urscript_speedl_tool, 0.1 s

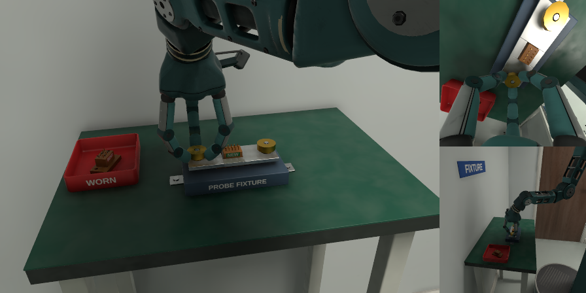R -45 268 485, 0 100 0, 13 0 -99, 25, tips 0 -21 153, 18 10 154, -18 10 154. Base. Camera 326, -2 48 88, 100 4 0

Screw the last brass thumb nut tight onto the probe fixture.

speedl(in_tool([0.000, 0.003, 0.000, 0.04, -0.06, 2.10]), a=5)
rq_move(242)
set_thumb([0.000, 0.092, -0.048])
set_index([-0.112, -0.062, -0.079])
set_middle([0.113, -0.062, -0.080])
set_base([0.000, 0.000, 0.00])
